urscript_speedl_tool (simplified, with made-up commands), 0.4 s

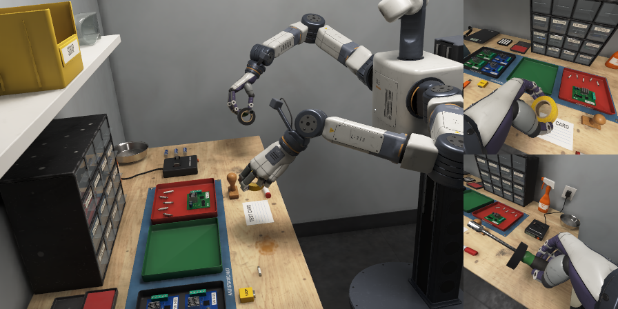R -6 519 1582, 6 92 -39, -98 -2 -19, 24, tips 15 26 124, 21 65 126, 4 67 125, -13 67 122, -27 62 109. L 10 543 1079, -30 79 54, 77 -13 62, 54, tips 15 -11 125, 24 -80 126, 6 -80 126, -10 -42 57, -22 -41 52. Base. Camera 684, -4 40 92, 100 9 0

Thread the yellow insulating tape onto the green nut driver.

right: speedl(in_tool([0.000, 0.000, 0.000, 0.00, 0.00, 0.00]), a=5)
right: rq_move(229)
right: set_thumb([0.000, 0.000, 0.000])
right: set_index([0.000, 0.000, 0.000])
right: set_middle([0.000, 0.000, 0.000])
right: set_ring([0.000, 0.000, 0.000])
right: set_little([0.000, 0.000, 0.000])
left: speedl(in_tool([0.163, 0.159, 0.042, -0.30, 0.59, 0.04]), a=5)
left: rq_move(151)
left: set_thumb([0.000, -0.007, -0.005])
left: set_index([0.000, 0.000, 0.000])
left: set_middle([0.000, -0.001, 0.000])
left: set_ring([0.000, -0.003, -0.002])
left: set_little([-0.001, -0.003, -0.003])
set_base([0.000, 0.000, 0.000])
